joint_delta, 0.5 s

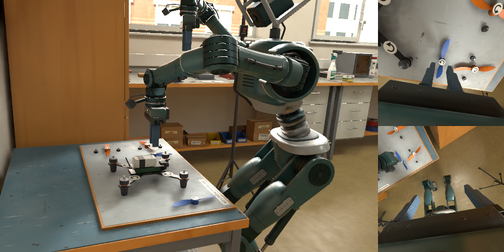R joints 139 32 -98 104 -46 98 -108, 338 -100 1101, 0 0 -100, 0 -100 0, 110. L joints 104 35 -115 101 -82 72 -106, 460 148 803, 0 0 -100, 21 -98 0, 28. Torso joints 273. Base. Camera 488 1232 1138, -13 -96 -25, -99 12 5

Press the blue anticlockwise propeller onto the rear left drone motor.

R500500500499500500500500 L493488487493494476524500 B500500500
